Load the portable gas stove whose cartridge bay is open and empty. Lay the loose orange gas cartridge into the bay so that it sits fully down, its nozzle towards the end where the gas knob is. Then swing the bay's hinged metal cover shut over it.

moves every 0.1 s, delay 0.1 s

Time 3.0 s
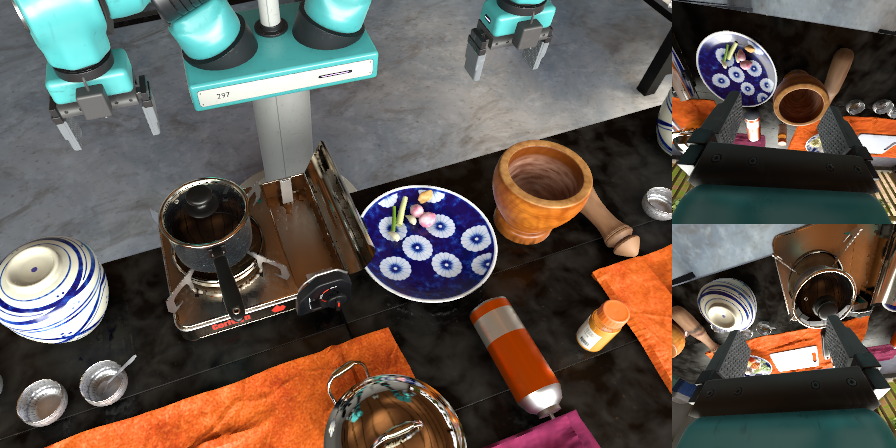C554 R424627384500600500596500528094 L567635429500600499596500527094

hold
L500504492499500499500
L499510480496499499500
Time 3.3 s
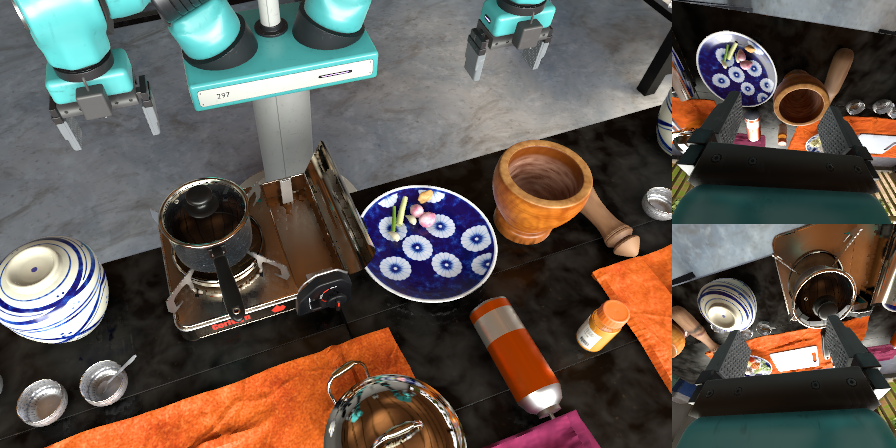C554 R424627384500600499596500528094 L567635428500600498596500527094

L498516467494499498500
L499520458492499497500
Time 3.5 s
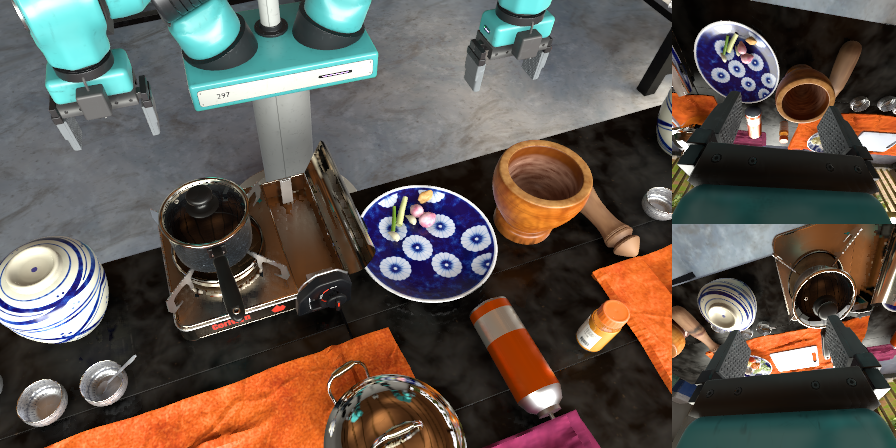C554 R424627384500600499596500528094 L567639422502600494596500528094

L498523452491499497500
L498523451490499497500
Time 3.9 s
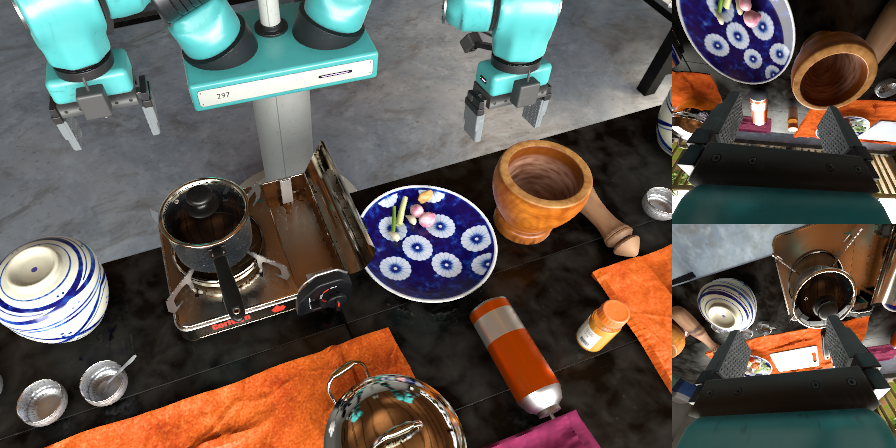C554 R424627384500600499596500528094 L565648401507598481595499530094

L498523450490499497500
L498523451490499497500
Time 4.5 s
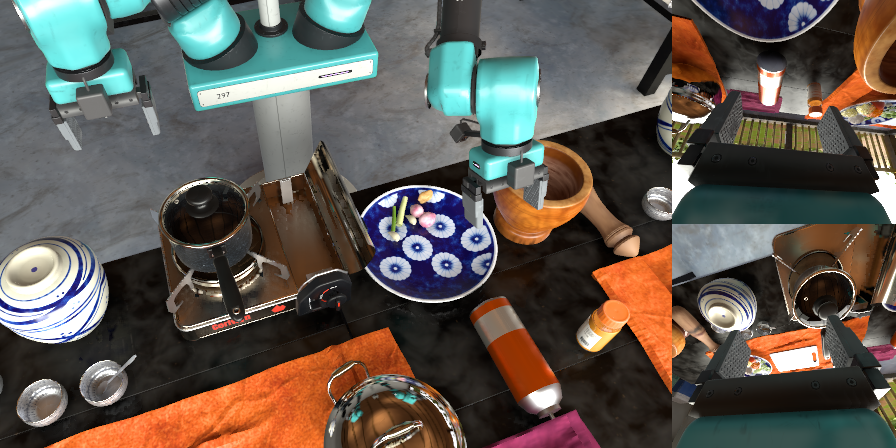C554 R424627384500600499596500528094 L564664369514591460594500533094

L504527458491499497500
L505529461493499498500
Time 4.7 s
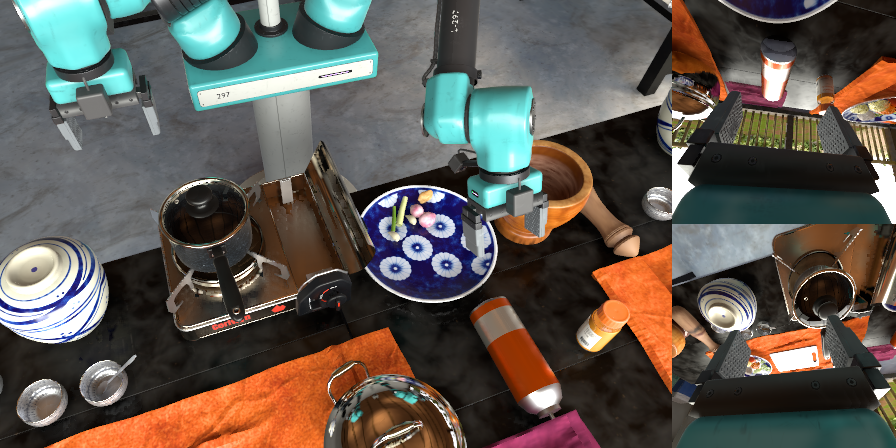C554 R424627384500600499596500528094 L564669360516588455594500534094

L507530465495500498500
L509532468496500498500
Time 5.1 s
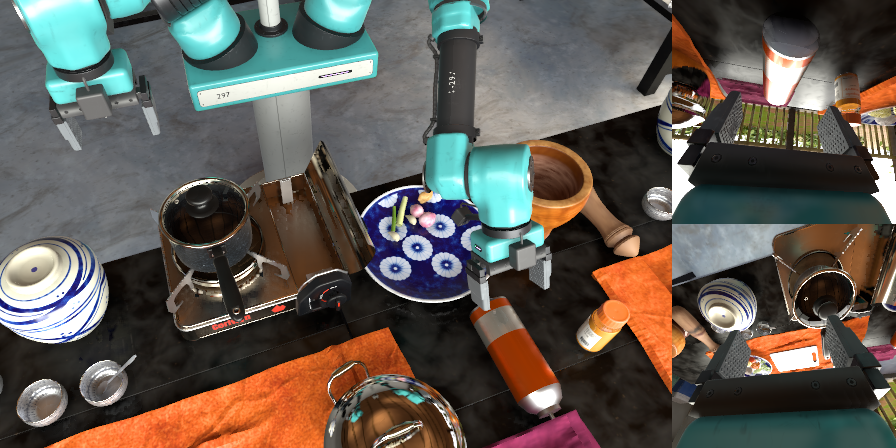C554 R424627384500600499596500528094 L568683346519584450594500534094

L505515486497500499500
hold
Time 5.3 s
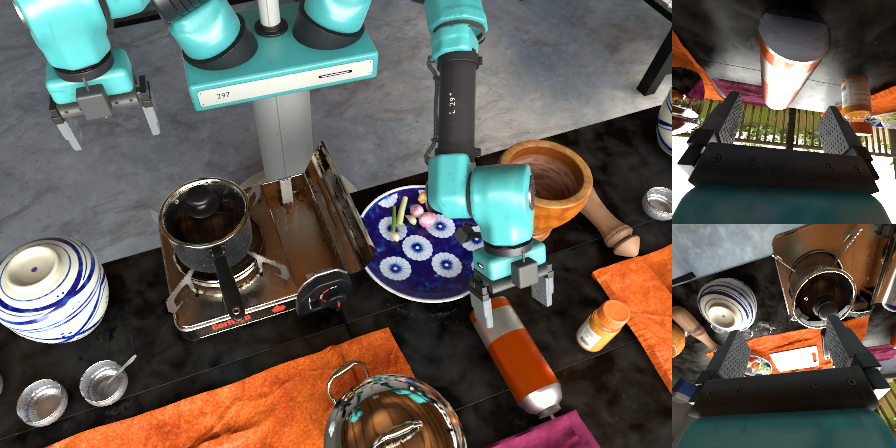C554 R424627384500600499596500528094 L568686343519583448594500534094

L501501499
hold
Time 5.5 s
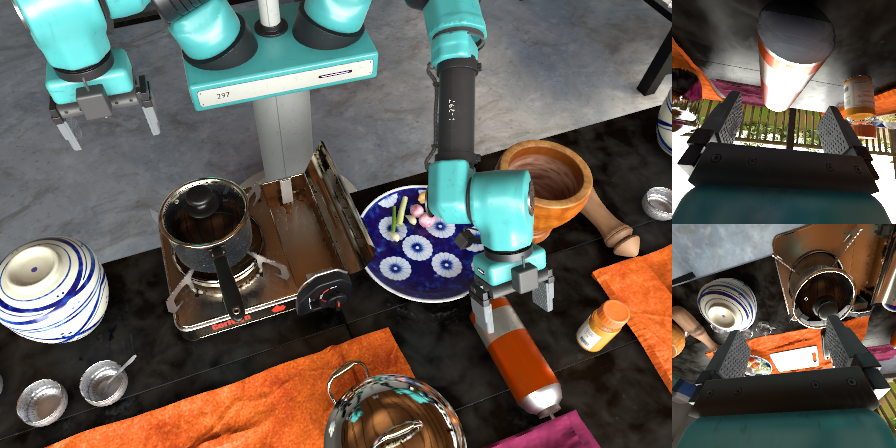C554 R424627384500600500596500528094 L569687343519583447594500534094

hold
L501503496
L503510490500500500497
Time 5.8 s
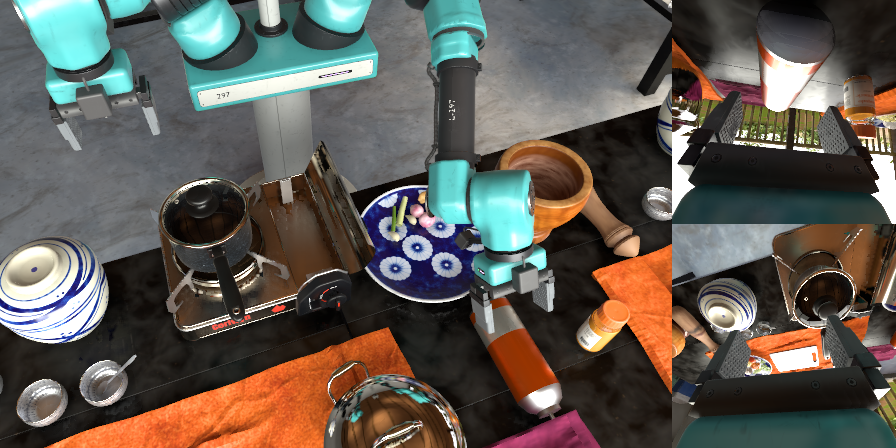C554 R424627384500600500596500528094 L569687342519583447594500534094

L505515485
L506518483
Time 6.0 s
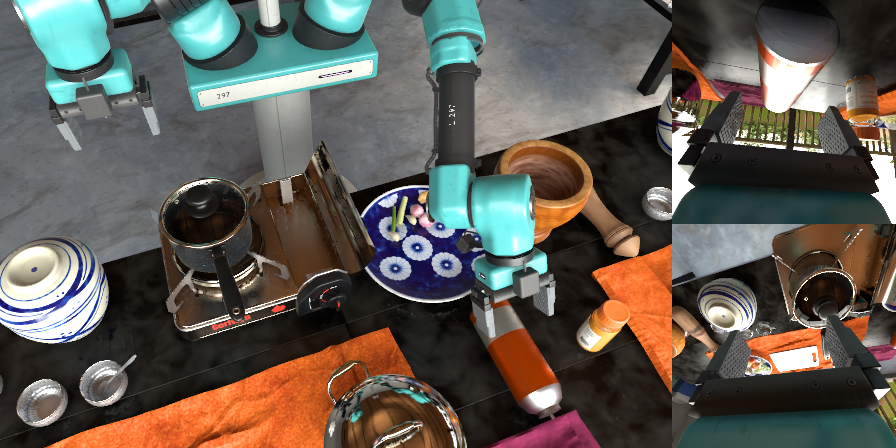C554 R424627384500600500596500528094 L570689340519583448594500534091

L505517483500501500500
L504517484500501500496
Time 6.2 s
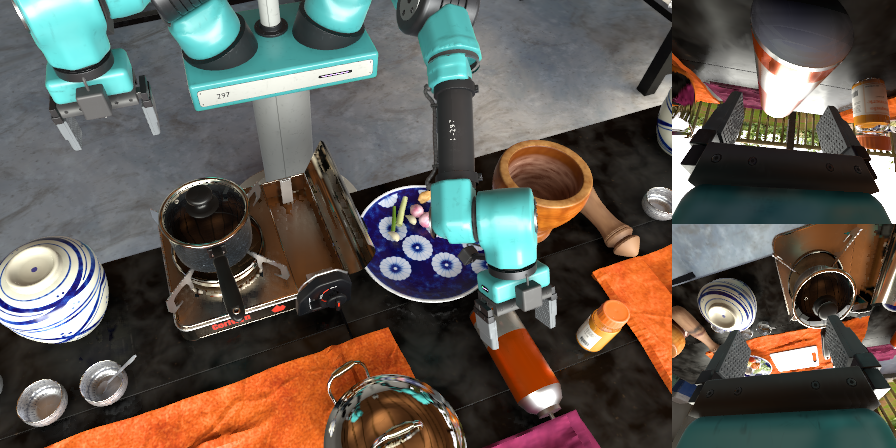C554 R424627384500600499596500528094 L571693336519583448594500534091

L503514488
L502513492
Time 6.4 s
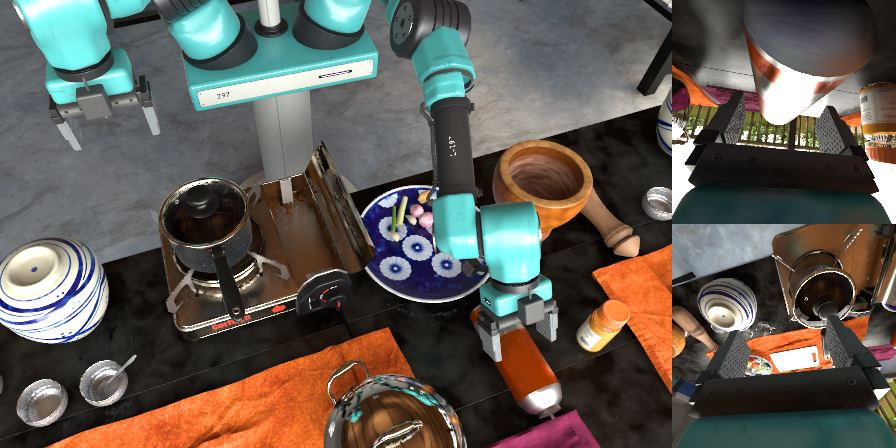C554 R424627384500600499596500528094 L572697333519583447594500533087

L502507496
L501504498
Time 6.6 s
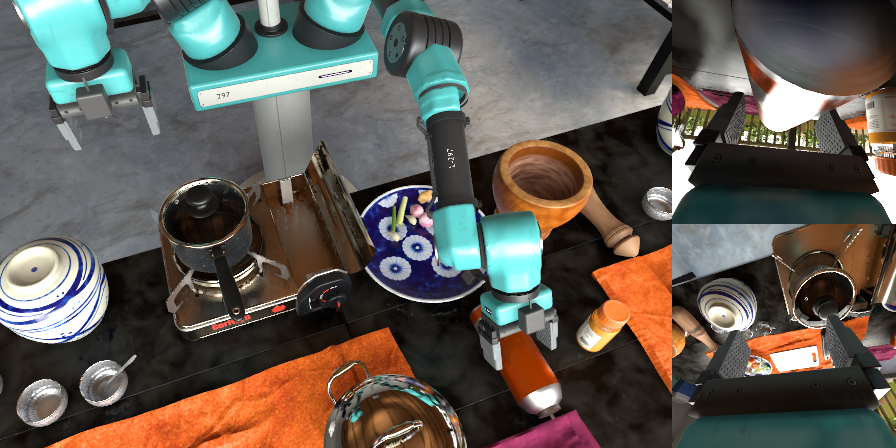C554 R424627384500600500596500528094 L572699331519583447594500533087

hold
L499501500500500500460
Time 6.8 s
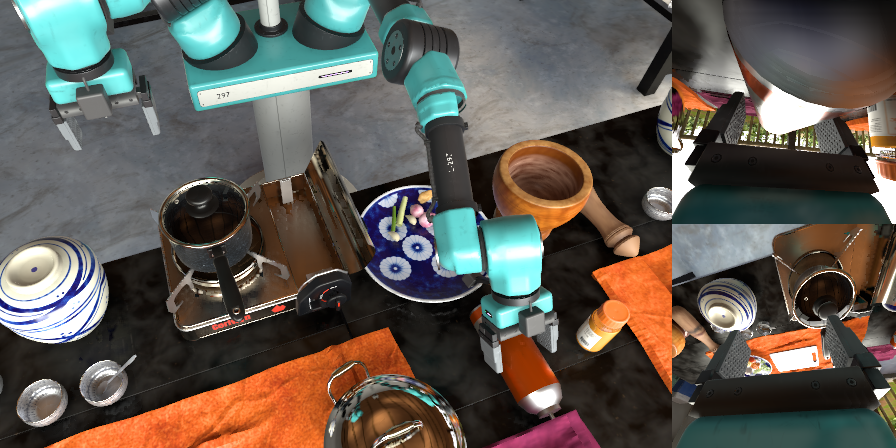C554 R424627384500600500596500528094 L572699331519583447594500534087

L500499500500500500460
L500499500500500500460
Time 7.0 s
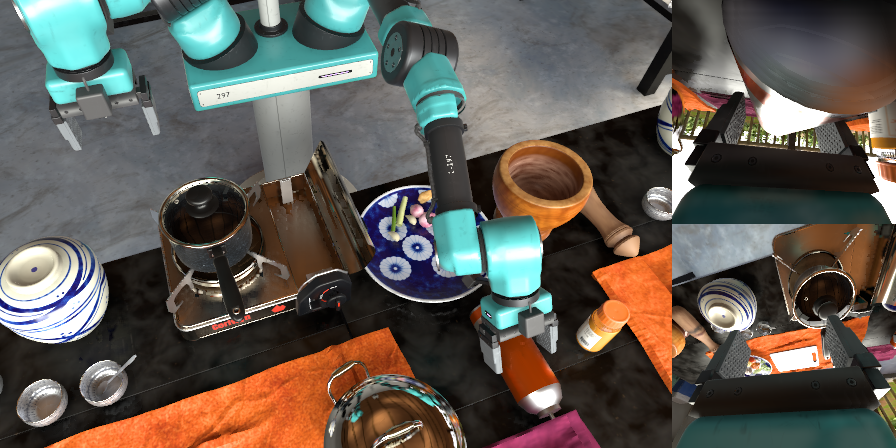C554 R424627384500600500596500528094 L572699331519583447594500534081

L500500500500500500460
L500499500500500500460
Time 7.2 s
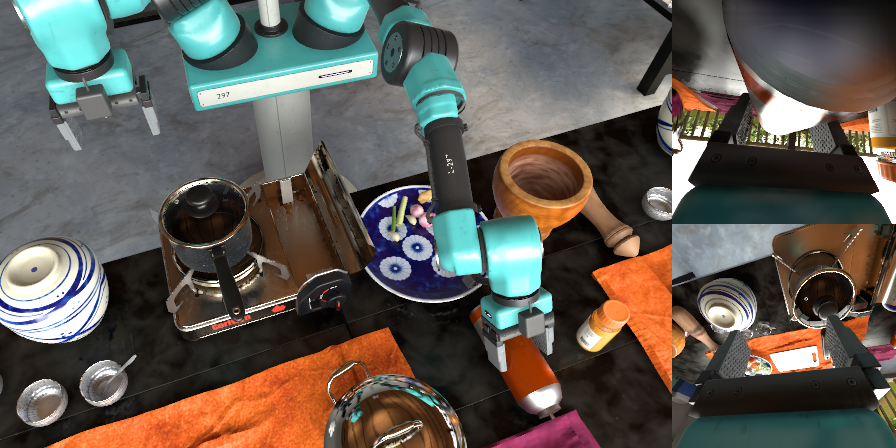C554 R424627384500600500596500528094 L572700331519583448594500534070

L500499500500500500490
L500499500500500500490
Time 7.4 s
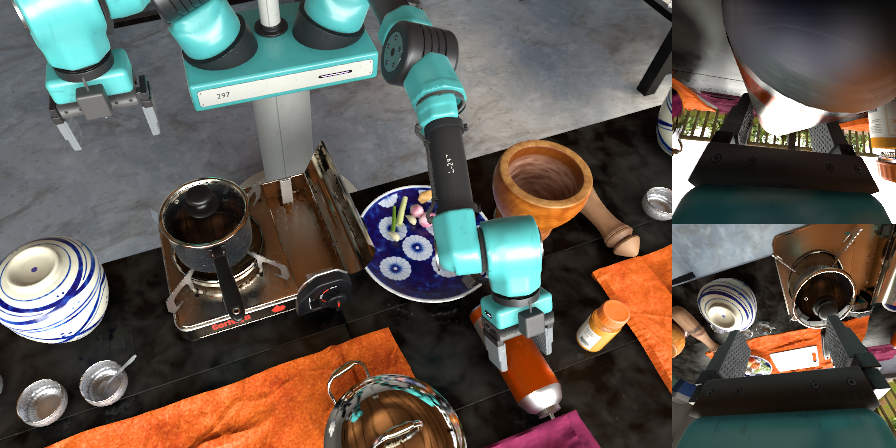C554 R424627384500600500596500528094 L572700331519583448594500534069

L500499500500500500490
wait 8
L496486502
L492473505
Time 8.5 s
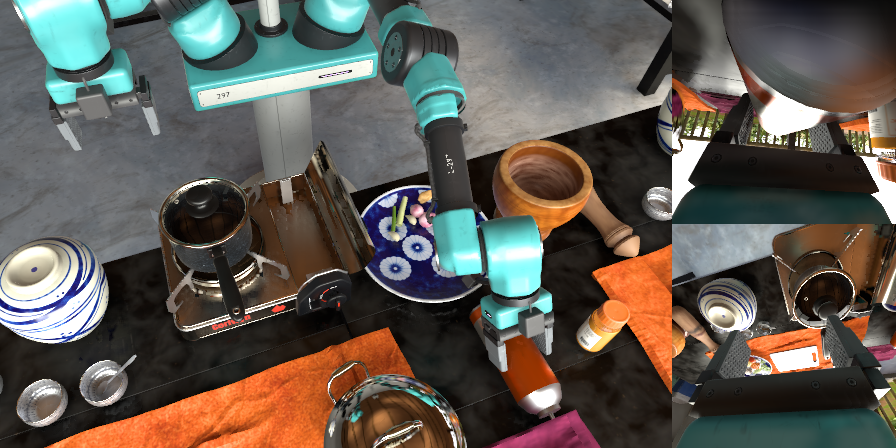C554 R424627384500600500596500528094 L572698331519583448594500534069

L488461508
L487458509
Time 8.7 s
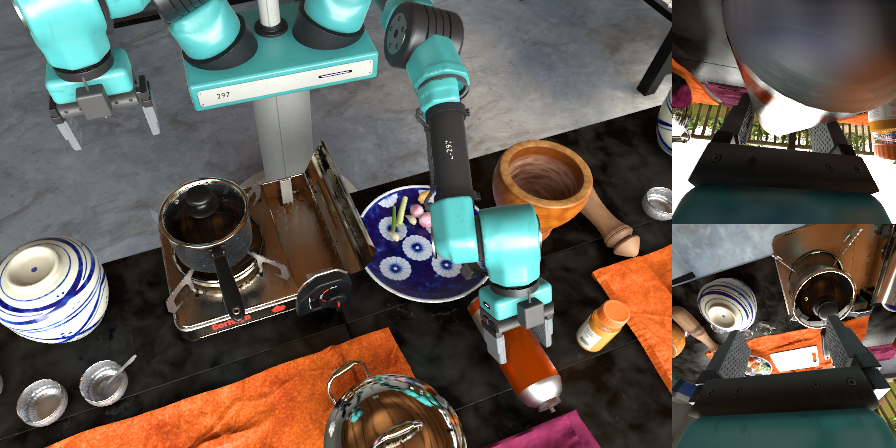C554 R424627384500600500596500528094 L569690333519583448594500534069

L486453510
L485454510
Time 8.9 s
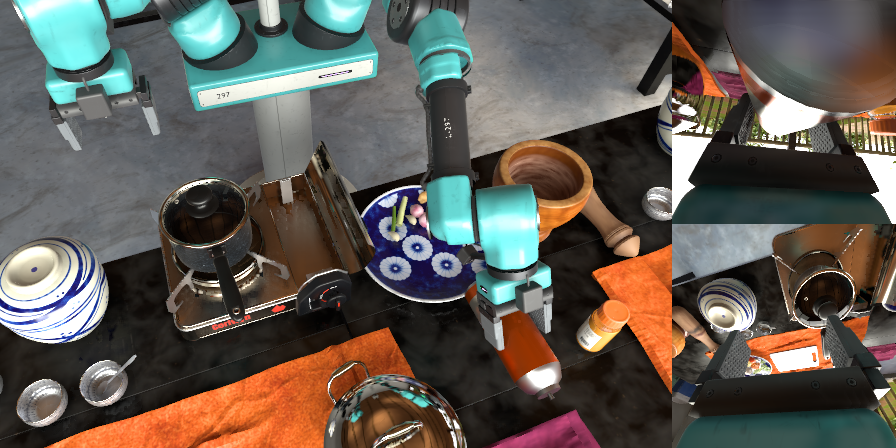C554 R424627384500600500596500528094 L566680335519583447594500534069

L482457512
L477460514
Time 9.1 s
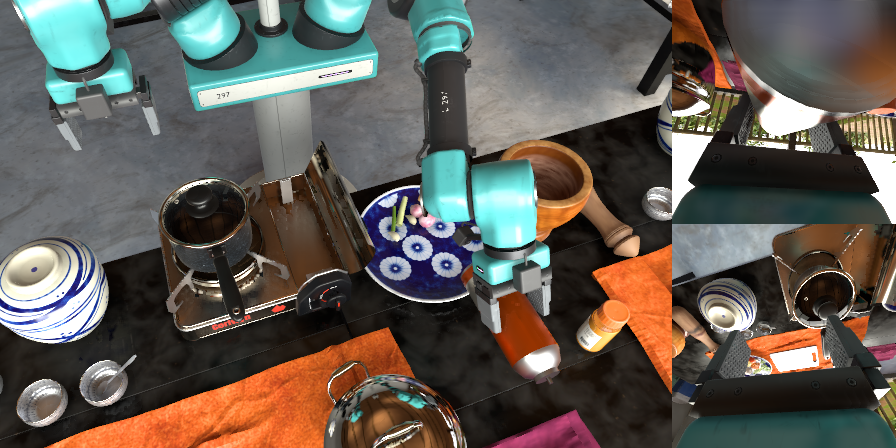C554 R424627384500600500596500528094 L564673337519583447594500534069

L472465519
L466473523501500501500
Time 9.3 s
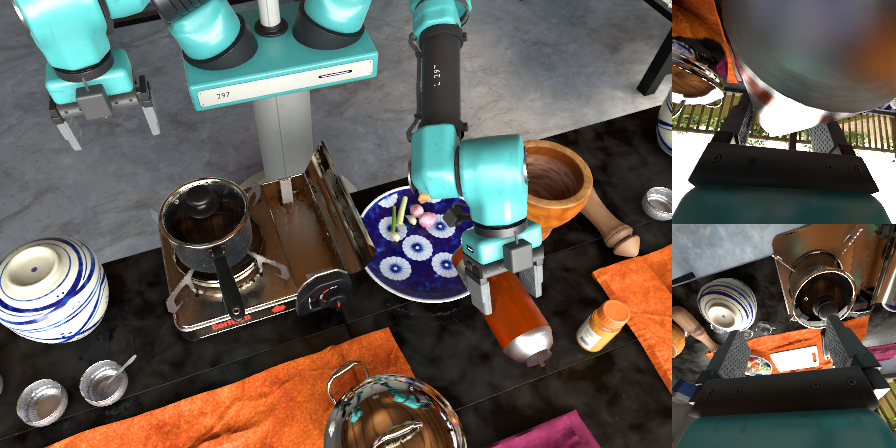C554 R424627384500600500596500528094 L557663342519583447594500534069

L461483526502500501500
L458491527503500501500
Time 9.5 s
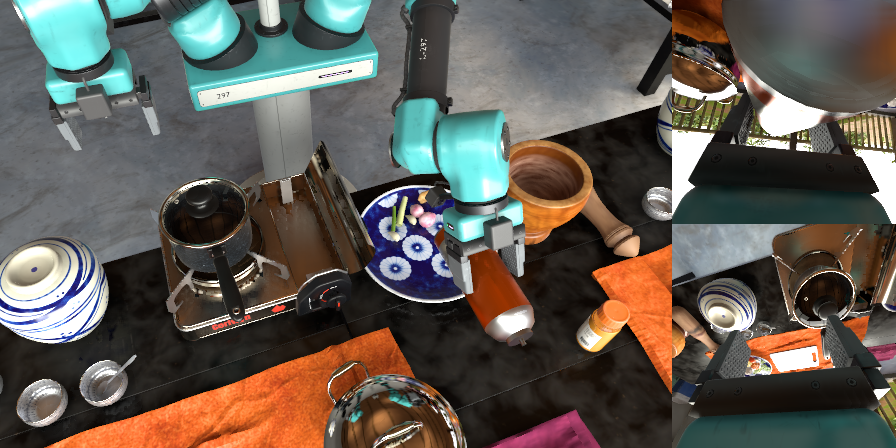C554 R424627384500600500596500528094 L548659347518584448594500534069

L457496528503500501500
L457497529503500501500
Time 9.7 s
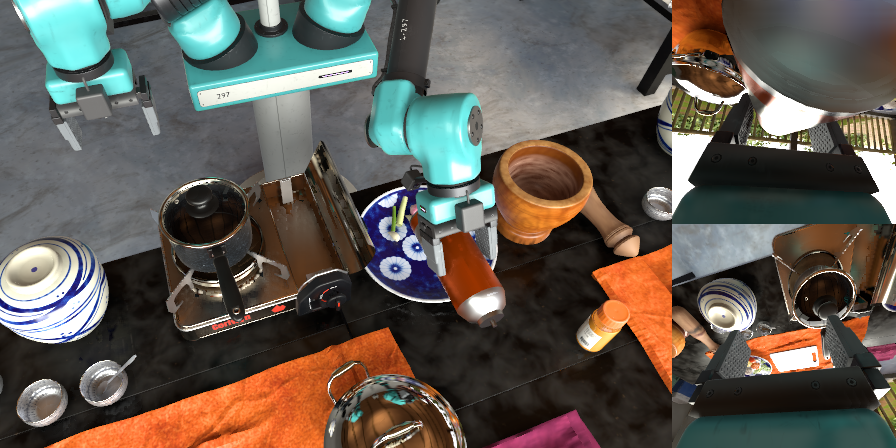C554 R424627384500600500596500528094 L539658354518585450594500534069

L457498529
L456499529502500501500
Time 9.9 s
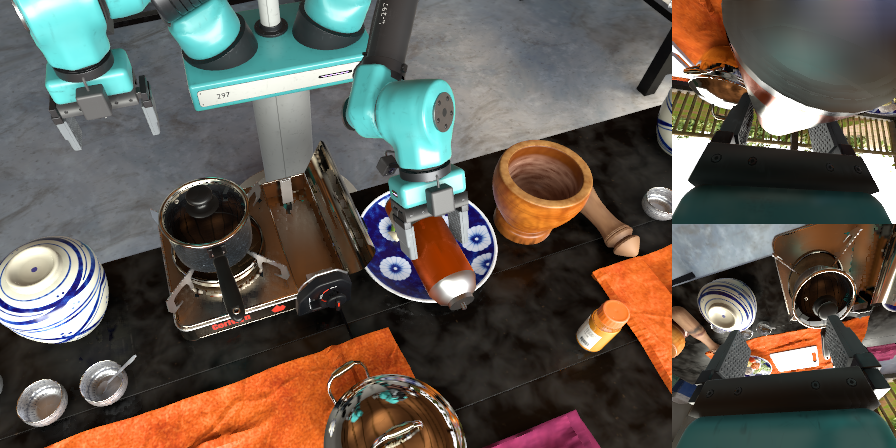C554 R424627384500600500596500528094 L530658360517586451594500534069

L456499528503500501500
L456498528503501501500
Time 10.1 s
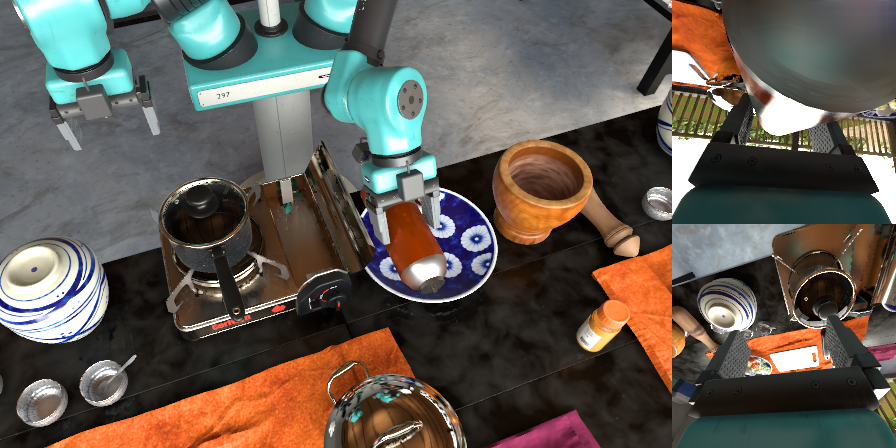C554 R424627384500600500596500528094 L520657366517587453594500534069

L456498529503501501500
L457497529503500501500
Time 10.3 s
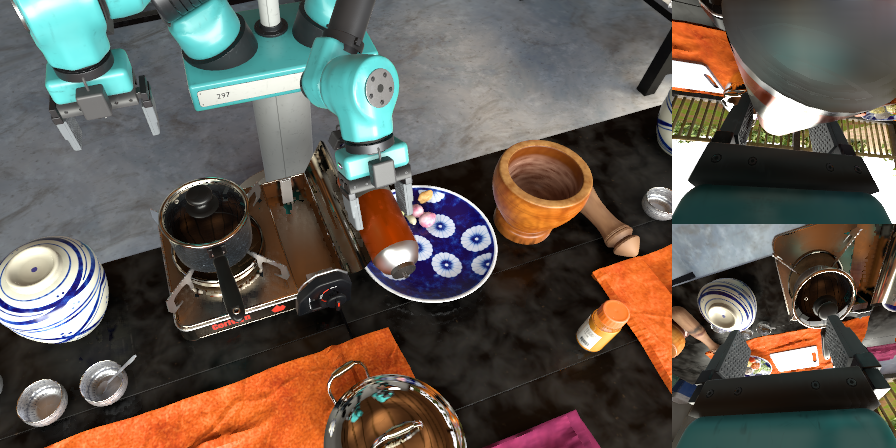C554 R424627384500600500596500528094 L511657373516588455594500533069

L457498528503500501500
L456498528502500501500
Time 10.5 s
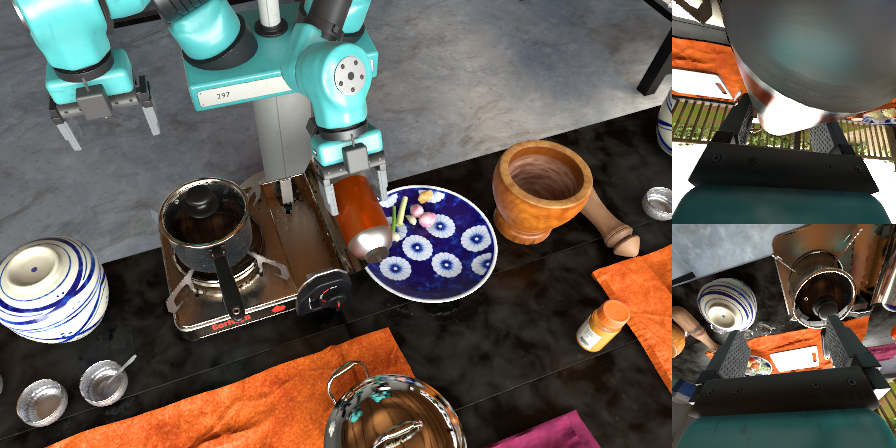C554 R424627384500600500596500528094 L502656380515589456594500533069

L457501528503500501500
L459505527504500502500
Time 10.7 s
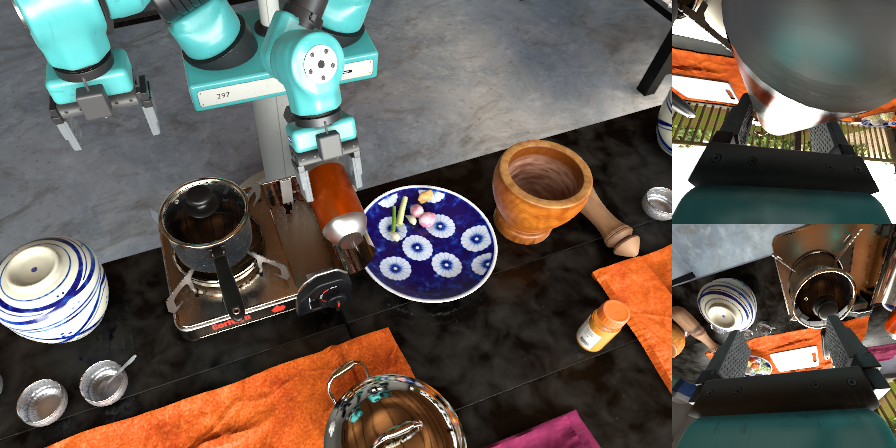C554 R424627384500600500596500528094 L495656384515589457594500533069

L468516521509500504500
L479527514514500505500
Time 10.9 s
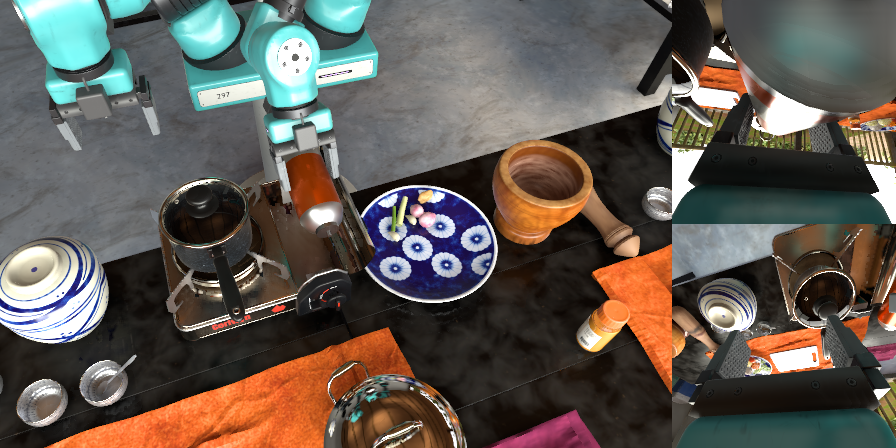C554 R424627384500600500596500528094 L485660391513592463594500533069

L489535507516500506500
L496536503516500506500
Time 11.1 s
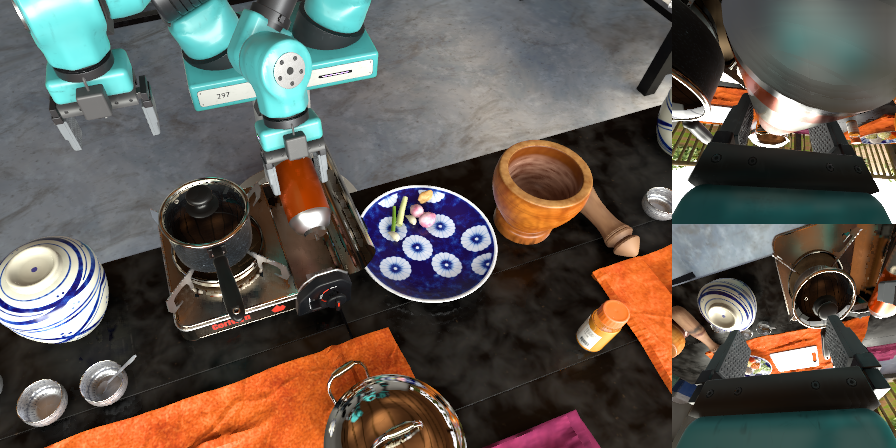C554 R424627384500600500596500528094 L483665393510595471594500533069

L499533501515500505500
L499525500512500504500
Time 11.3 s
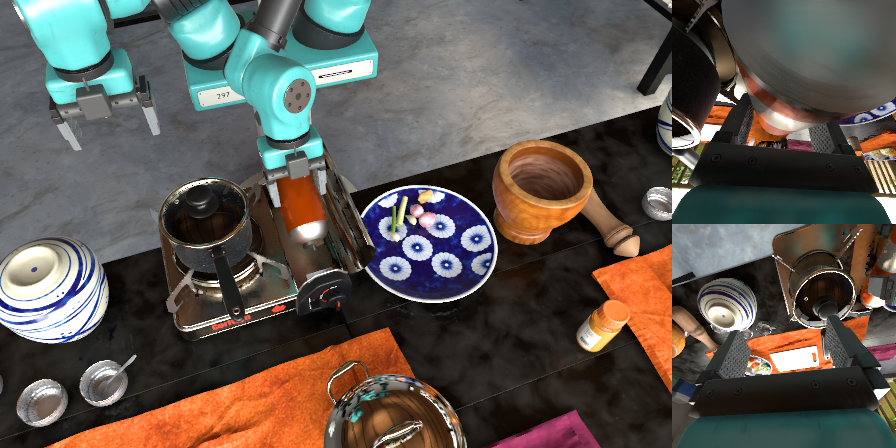C554 R424627384500600500596500528094 L482675393505599486594500533069

L499514500506500503500
L500505500502500501500
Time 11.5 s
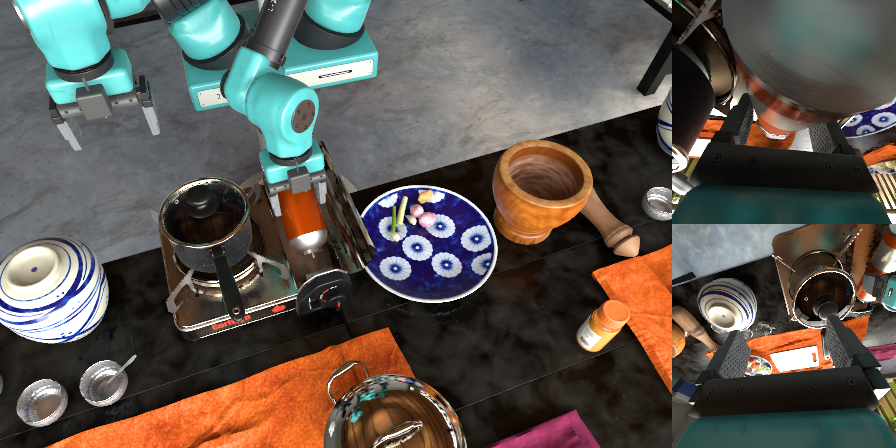C554 R424627384500600500596500528094 L482678393503600491594500533069

hold
hold
